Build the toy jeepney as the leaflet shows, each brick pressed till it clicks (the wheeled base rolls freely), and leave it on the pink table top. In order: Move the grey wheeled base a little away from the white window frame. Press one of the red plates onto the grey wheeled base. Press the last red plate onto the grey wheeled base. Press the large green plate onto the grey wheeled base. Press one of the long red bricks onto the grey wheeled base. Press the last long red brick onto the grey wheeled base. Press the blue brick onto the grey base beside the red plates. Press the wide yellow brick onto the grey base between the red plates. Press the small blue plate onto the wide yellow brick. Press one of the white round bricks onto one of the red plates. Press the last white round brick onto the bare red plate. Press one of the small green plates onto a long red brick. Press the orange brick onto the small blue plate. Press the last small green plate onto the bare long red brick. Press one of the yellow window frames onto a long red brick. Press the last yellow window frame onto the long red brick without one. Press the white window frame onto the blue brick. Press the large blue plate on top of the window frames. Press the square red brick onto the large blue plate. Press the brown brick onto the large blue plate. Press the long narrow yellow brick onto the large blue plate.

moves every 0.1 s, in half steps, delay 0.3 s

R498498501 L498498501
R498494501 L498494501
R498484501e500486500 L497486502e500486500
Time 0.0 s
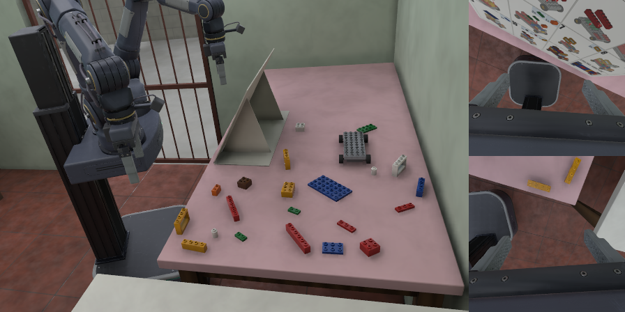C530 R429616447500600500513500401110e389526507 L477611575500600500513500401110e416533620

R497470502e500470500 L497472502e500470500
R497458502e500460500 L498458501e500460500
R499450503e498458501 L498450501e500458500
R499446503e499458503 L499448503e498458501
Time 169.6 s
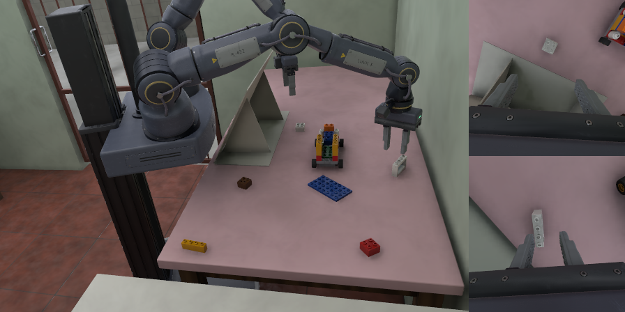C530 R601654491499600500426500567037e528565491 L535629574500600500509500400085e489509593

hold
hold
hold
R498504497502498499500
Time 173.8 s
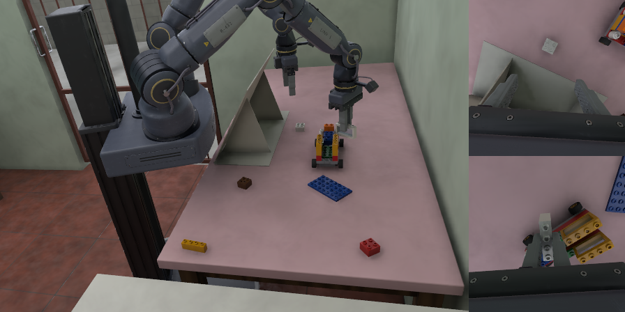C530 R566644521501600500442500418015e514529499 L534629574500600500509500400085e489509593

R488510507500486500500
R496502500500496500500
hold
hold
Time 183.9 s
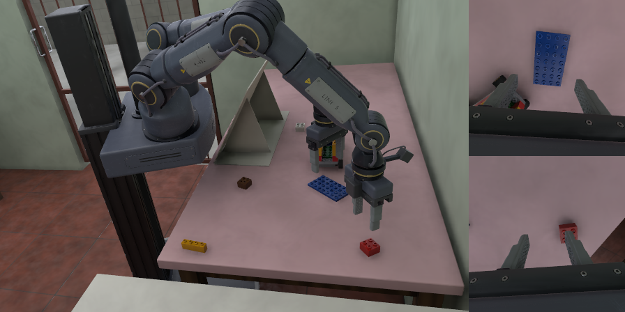C530 R559658418500600500537500407053e506542432 L549657478500600501417500444085e505561533

L499504503498500501500
L499498503
L497498504500500500500
hold
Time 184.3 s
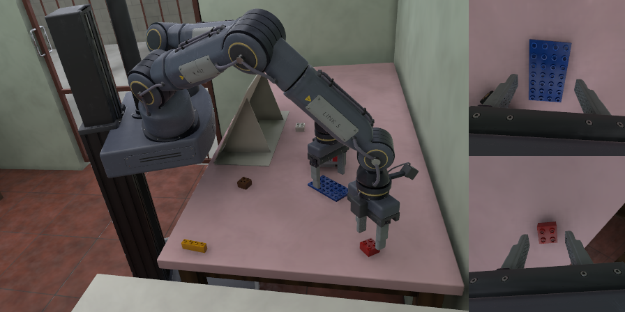C530 R559661415500600500538500408053e506545429 L549661478500600500417500444085e504567532

hold
R499496503
R500496504
hold
hold
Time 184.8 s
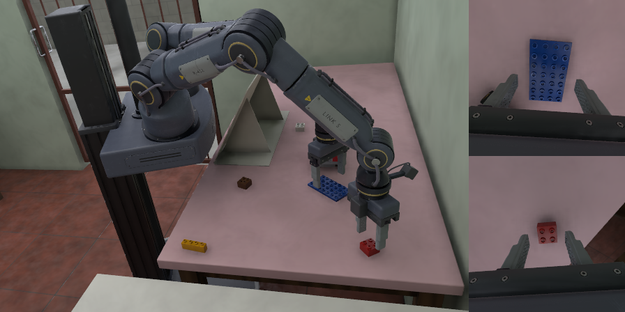C530 R559661415500600500538500408053e506545429 L549661478500600500417500444085e504567532

hold
L498502501
L497510499
L497522499
L496528500
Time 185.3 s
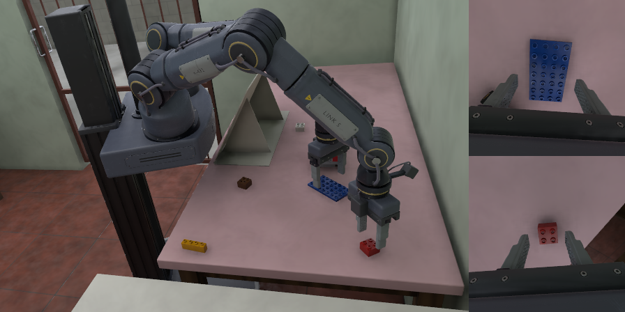C530 R560660415500600500538500408053e506545429 L549662478500600500417500444085e504567532

L497524502
L498516501
hold
L497500502
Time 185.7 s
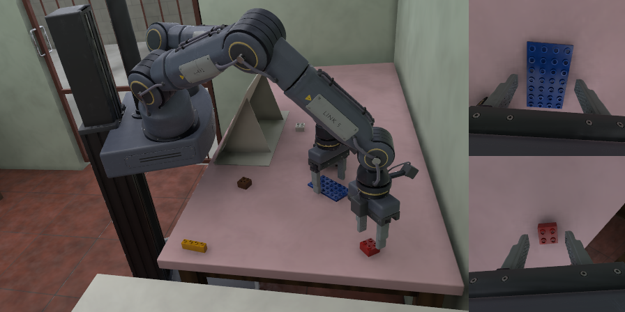C530 R560660415500600500538500408053e506545429 L549667477500600500417500444085e504572531

hold
L497498502499498498460
L498498501499498498460
L499498503500500500460
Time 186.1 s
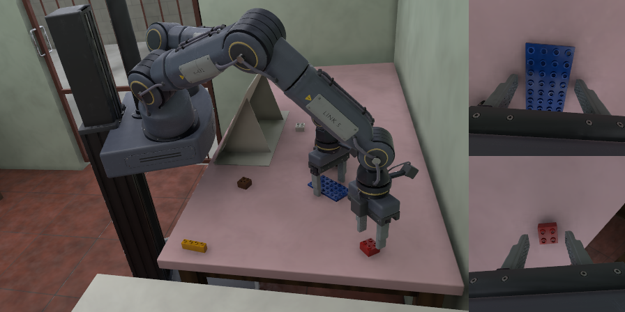C530 R560660415500600500538500408053e506545429 L549668477500600500417500444085e504573531

hold
L497498502500500500460
L497498502500500500460
L498498501500500500490
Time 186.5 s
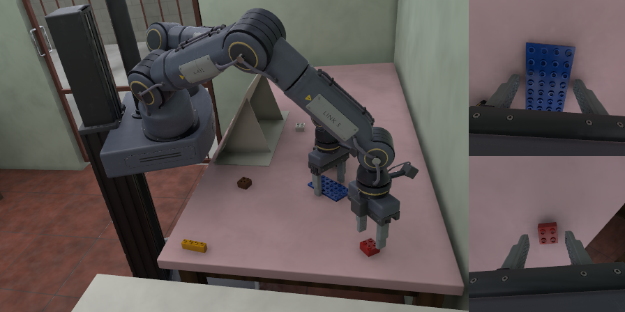C530 R560660415500600500538500408053e506545429 L549668477500600500418500443067e504573531

L498498501500500500490
L497498502500500500490
hold
hold
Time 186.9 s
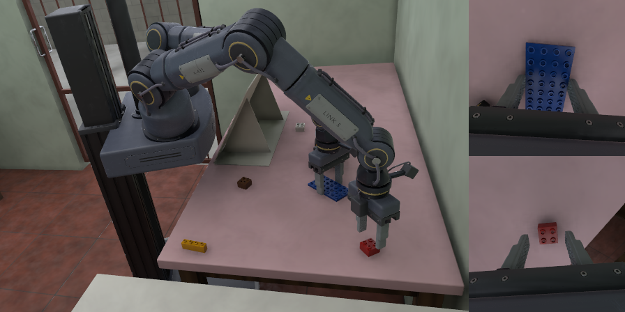C530 R560660415500600500538500408053e506545429 L549668477500600500418500443063e504574531

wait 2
L497482504
L497460504
L498424505500504500500
L499400514500510500500
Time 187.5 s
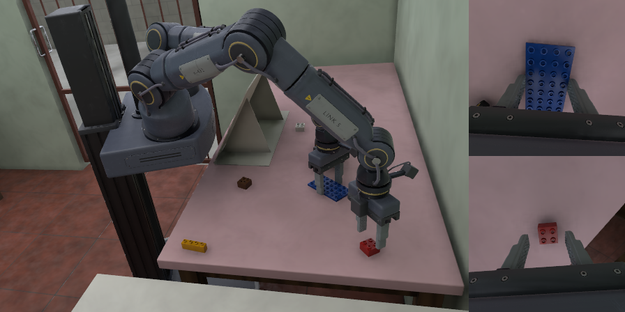C530 R560660415500600500538500408053e506545429 L549667477500600500418500443063e504572531

L504398536500522500500
L508416564500538500500
L514442593500558500500e527434586
L518464614501572502500
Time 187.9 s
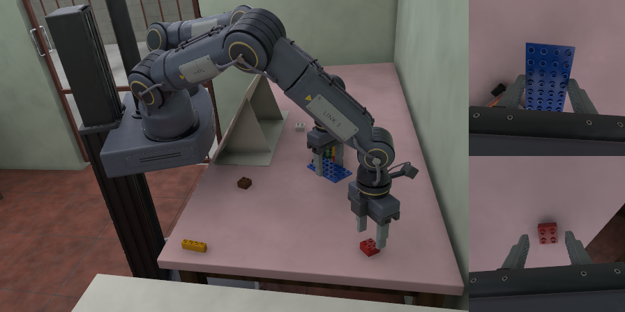C530 R559660415500600500538500408053e506545429 L550646483501600500411501454063e505555537

L519484620501576502500
L517500612500572500500
L511512576500550500500
L505516545502528499500
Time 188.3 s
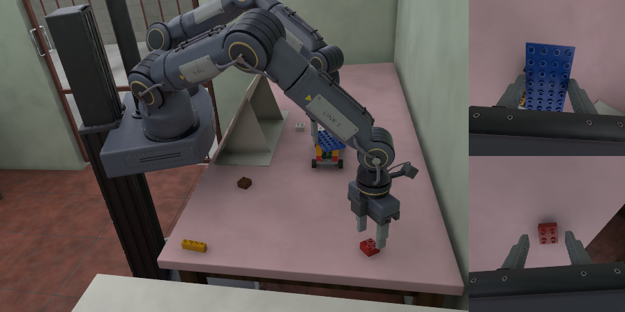C530 R560660415500600500538500408053e506545429 L554640504500600500400500499063e511542557

L501510518502512499500
L499502507
hold
hold
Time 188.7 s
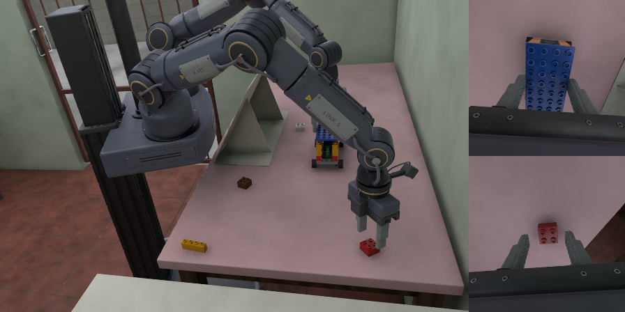C530 R560660415500600500538500408053e506545429 L555642515500600500403500524063e513542566

L498504501
L500508500498498501500
L501510502
L499506503500500500500
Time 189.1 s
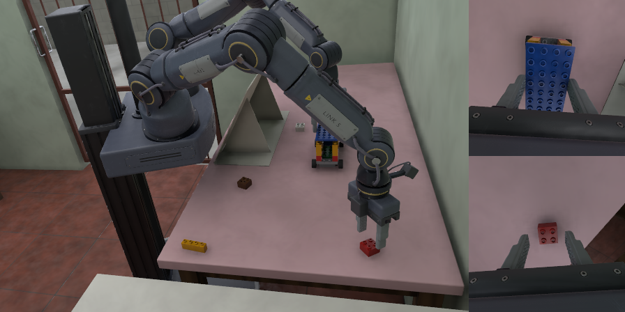C530 R560660415500600500538500408053e506545429 L556643515500600500403500524063e513542566

L497502502
L494500501
L495502503
L497504502
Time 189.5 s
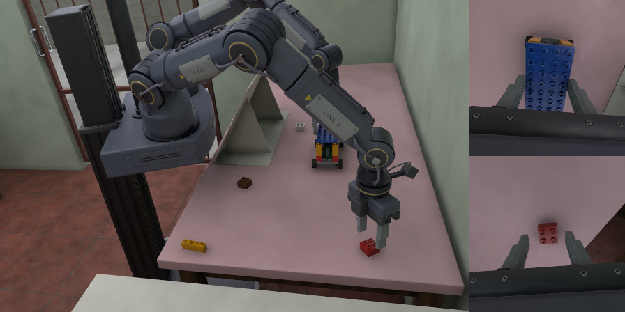C530 R560660415500600500538500408053e506545429 L556645515500600500403500524063e513543566

L497506502
L498510501
L497514504
L497518504
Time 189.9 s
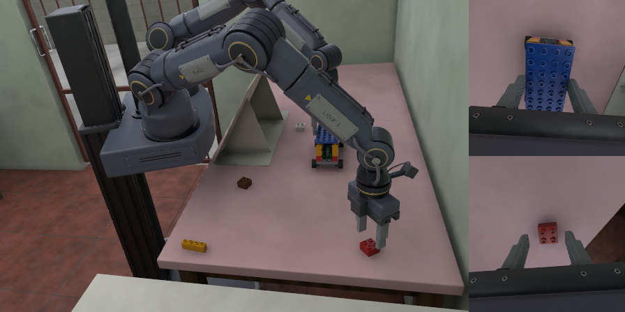C530 R559660415500600500538500408053e506545429 L555645515500600500403500524063e513543566

L497520504
hold
hold
hold
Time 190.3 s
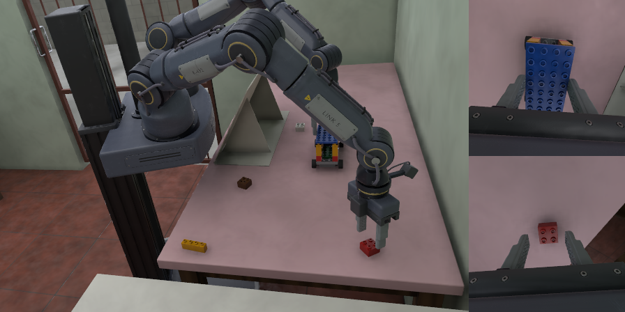C530 R559660415500600500538500408053e506546429 L555645515500600500403500524063e513543566

L497508504
L497498504
L497492504
L497488504
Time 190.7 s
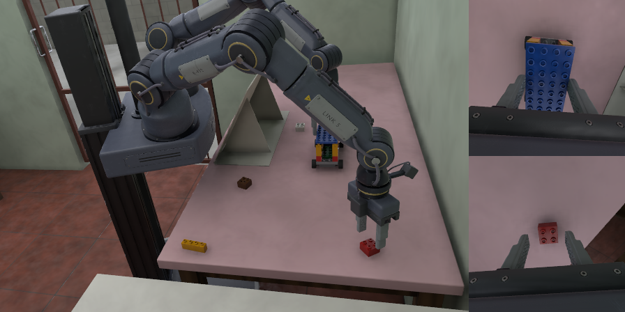C530 R560661415500600500538500408053e506546429 L555645515500600500403500524063e513543566

hold
L498496501
hold
hold
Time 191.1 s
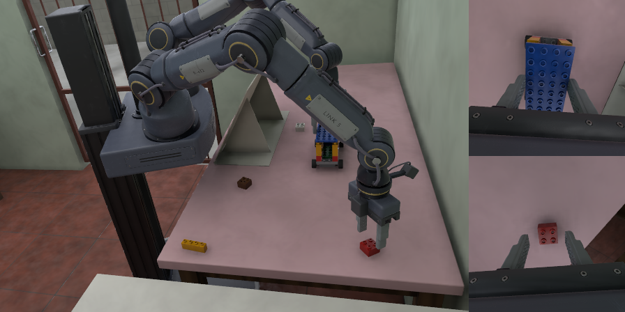C530 R560660415500600500538500408053e506545429 L556643515500600500403500524063e513542566

hold
hold
hold
L498500501
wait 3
L498498501
L499498498
